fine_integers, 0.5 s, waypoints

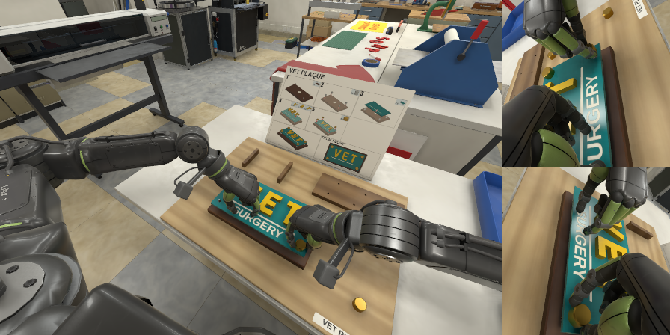R 339 15 73, 1 0 -100, 49 87 1, 1, tips 1 34 124, 29 57 125, 6 44 69, -10 42 62, -21 41 56. L 365 174 72, 1 0 -100, -19 98 -1, 19, tips 15 -23 124, 15 -71 125, 6 -43 74, -10 -40 66, -21 -39 59. Base. Camera 94 33 530, 65 29 -70, 40 -92 0
33853,1470,7276,7876,30353,96,145,85,3436,12383,2856,5713,12516,625,4448,6886,-991,4179,6196,-2120,4068,5568,36452,17412,7151,-2975,31156,-85,1936,1538,-2295,12424,1504,-7139,12547,650,-4323,7442,-968,-4024,6576,-2131,-3941,5932,0,0,0

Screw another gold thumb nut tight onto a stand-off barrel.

33884,1504,7325,7793,30401,152,0,1265,3935,12285,2124,5087,12238,624,4443,6845,-998,4173,6162,-2116,4074,5523,36155,17638,5734,-3023,31286,116,3199,1422,-1294,12526,1402,-7737,12646,644,-4322,7452,-961,-4036,6508,-2100,-3955,5963,-1,6,0
